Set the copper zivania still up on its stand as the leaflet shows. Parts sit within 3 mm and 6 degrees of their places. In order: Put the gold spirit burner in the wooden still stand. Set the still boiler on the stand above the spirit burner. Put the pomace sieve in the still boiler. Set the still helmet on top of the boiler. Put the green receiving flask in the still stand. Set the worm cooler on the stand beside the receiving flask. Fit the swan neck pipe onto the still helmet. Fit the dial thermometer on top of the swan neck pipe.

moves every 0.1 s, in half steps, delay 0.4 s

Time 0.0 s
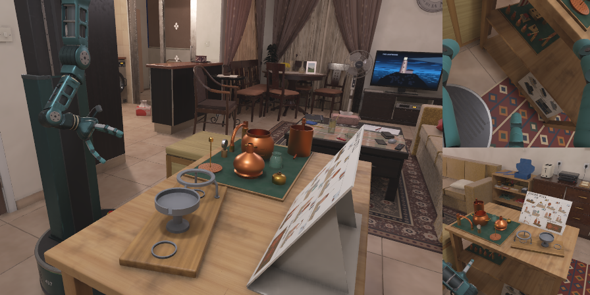C520 R392603535583555509506508401148t500416653i573542653m427542653e358522550

R504504498
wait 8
R504504496
R515502485498498498500t500506500i495497500m505497500
R527498469496498498500t500512500i490494500m510494500
R544494456494496497500t500511500i490494500m510494500
R562492448492494495500t500509500i491495500m509495500
R577488445491492493500t500506500i491495500m509495500
R590482446491492491500t500505500i491495500m509495500
R600480451489492489500t500505500i491495500m509495500
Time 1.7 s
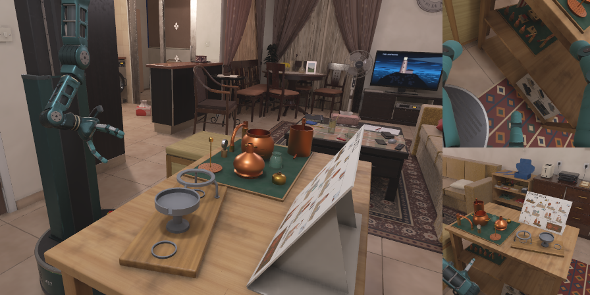C520 R394602532584554509507507400139t500422653i568539653m432539653e358522548

R605478459489490489500t500507500i491495500m509495500
R605476467489488491500t500508500i491495500m510495500
R604478473487484491500t500508500i490494500m510494500
R595482480481480492500t500508500i490494500m510494500
R579486483475476492500t500508499i490494495m510494494
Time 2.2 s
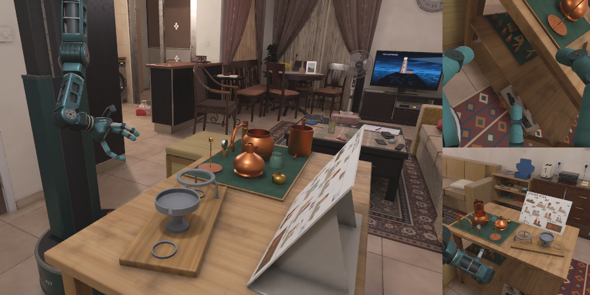C520 R418596519587549511515496401108t500434653i552530653m448530653e367518534

R551494484473472494500t500508500i490494490m510494490
R527502484474472496500t500508500i490494486m510494486
R509506483474472500500t500511495i490494488m510494489
R502508482474472500500t500512491i490494493m510495493
R505504484474472500500t500511487i491495497m509495497
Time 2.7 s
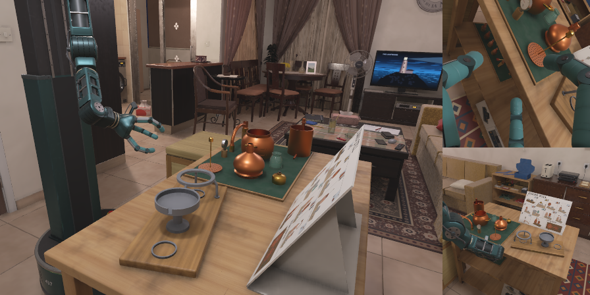C520 R441590515587545518529481406079t500446653i539523652m461522652e378514527

R509500485476470498500t500512488i491495499m509495499
R513498491476470498500t500510493i495497500m505497500
R522492494476470498500t500508497i495497500m505497500
R526490502478470498500t500506499
R531486505480468496500t500505500
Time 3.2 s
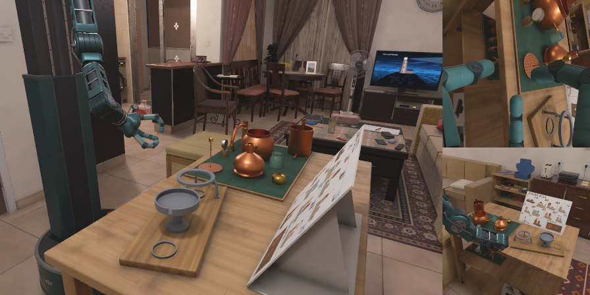C520 R444588512582550529552459425044t500463644i523513637m477513637e382511525

R533484507480468496500t500504500
R535484507478468496500t500506500
R533486507478470496500t500505500
R531486505477470494500t500502498i496498498m504498498
R528486504477468494500t500502500i499500500m501500500
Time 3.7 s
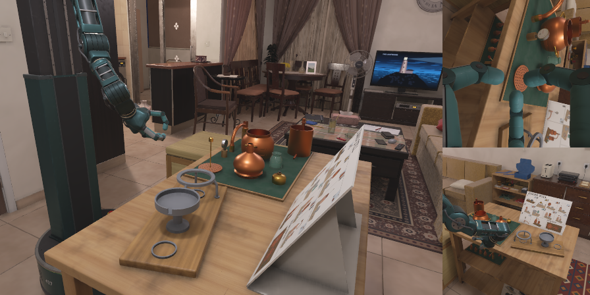C520 R450584514572556541569443457024t500476637i516509637m484509637e388511527

R524488500478468496500
R522490498480470496500
R520490496480470496500
R517490492478470496500
R515488491478470496500
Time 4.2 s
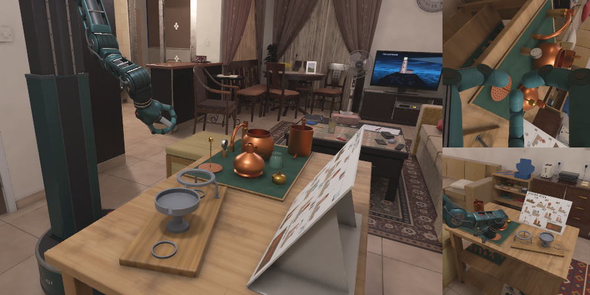C520 R458579518561563548575434492018t500481636i514508636m486508636e392510530

R515488491478468496500
R517488492480468496500
R520490494480468498500
R524492496480468498500
R524490498480468496500
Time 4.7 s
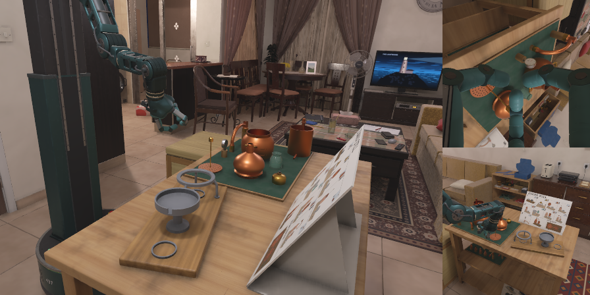C520 R463576518551571549571433523018t500482637i515509636m485509636e395510532

R522488498482466496500
R520488496482466496500
R518488494482466496500
R518486494482466496500
R518486496484466497500
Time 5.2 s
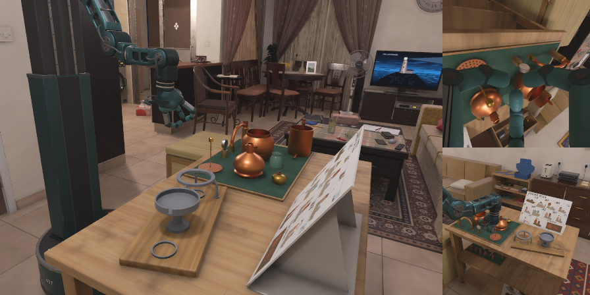C520 R467572517538579548556439556018t500482637i515509636m485509636e400508533

R520486496484466497500
R520488498484466497500
R520488496484466495500
R518488494484466495500
R518486494484466497500
